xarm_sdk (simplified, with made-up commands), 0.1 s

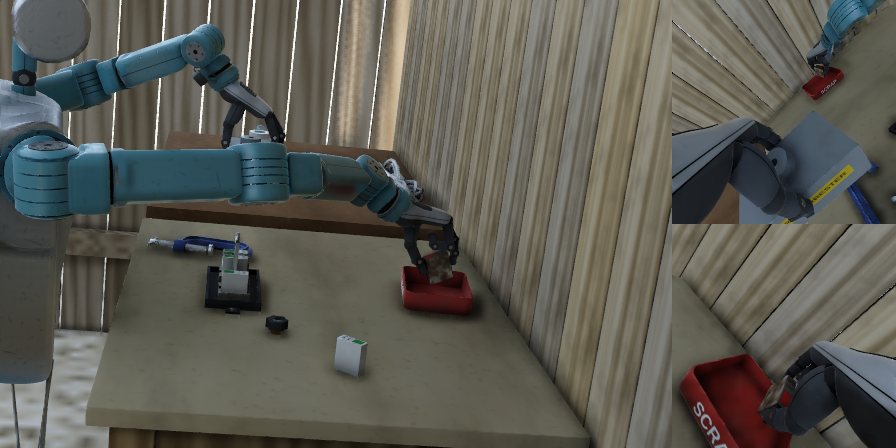R 803 -159 956, 33 -5 -94, 93 -17 34, 25, tips 14 19 124, 14 74 125, 6 45 63. L 579 209 1074, 0 0 -100, -93 37 0, 75, tips 16 -3 125, 21 -92 126, 5 -93 125. Camera -271 -1765 1511, 46 85 -25, 89 -44 11
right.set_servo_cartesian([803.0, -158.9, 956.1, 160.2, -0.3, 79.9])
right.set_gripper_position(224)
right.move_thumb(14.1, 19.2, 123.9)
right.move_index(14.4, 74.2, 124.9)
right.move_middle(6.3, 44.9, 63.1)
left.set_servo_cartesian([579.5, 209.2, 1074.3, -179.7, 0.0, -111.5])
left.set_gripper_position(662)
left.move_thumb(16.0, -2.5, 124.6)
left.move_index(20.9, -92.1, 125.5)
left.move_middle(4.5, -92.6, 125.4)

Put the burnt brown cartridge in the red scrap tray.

right.set_servo_cartesian([803.4, -159.0, 935.7, 160.1, -0.3, 79.9])
right.set_gripper_position(87)
right.move_thumb(17.1, 54.2, 111.9)
right.move_index(20.4, 38.5, 112.1)
right.move_middle(6.4, 44.9, 63.1)
left.set_servo_cartesian([579.8, 208.8, 1074.7, -179.7, 0.0, -111.5])
left.set_gripper_position(532)
left.move_thumb(17.2, -37.1, 121.1)
left.move_index(20.1, -70.1, 124.7)
left.move_middle(4.1, -80.7, 124.4)
